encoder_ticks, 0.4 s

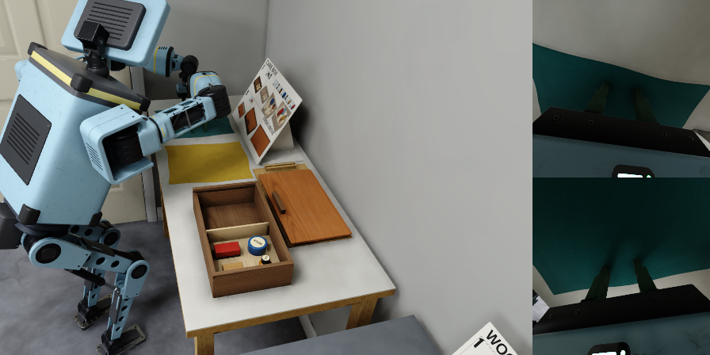R joints 129 4 -106 75 -78 77 5, 539 27 14, -1 1 -100, 90 -43 -1, 42. L joints 123 28 -97 73 93 -85 -71, 619 194 14, -2 1 -100, 90 -43 -2, 42. Torso joints 339. Base. Camera -420 -1274 920, 60 56 -58, 72 -69 7
3514,2090,846,2904,1155,2926,2099,42,3443,2372,948,2877,3106,1080,1237,42,339,0,0,2048

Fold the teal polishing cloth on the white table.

3511,2089,844,2903,1153,2924,2100,45,3439,2374,948,2880,3102,1087,1238,42,338,0,0,2048
